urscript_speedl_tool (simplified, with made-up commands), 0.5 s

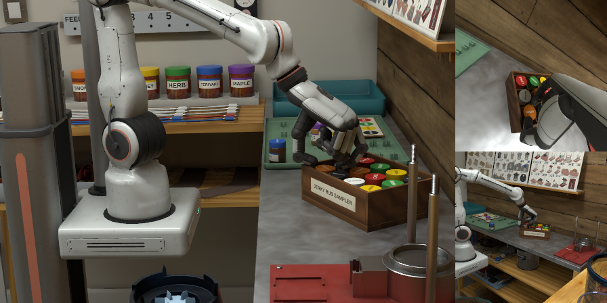R 187 439 1427, -8 100 4, 97 8 -22, 22, tips 24 37 155, 24 96 157, 9 64 89, -14 61 80, -31 59 72. Base. Camera 509, -1 26 96, 100 4 0

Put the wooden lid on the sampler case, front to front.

speedl(in_tool([0.002, -0.007, -0.088, 0.00, 0.00, 0.00]), a=5)
rq_move(217)
set_thumb([-0.002, 0.000, -0.001])
set_index([0.000, 0.002, 0.000])
set_middle([0.000, -0.005, 0.023])
set_ring([0.002, -0.007, 0.019])
set_little([0.000, -0.005, 0.013])
set_base([0.000, 0.000, 0.000])
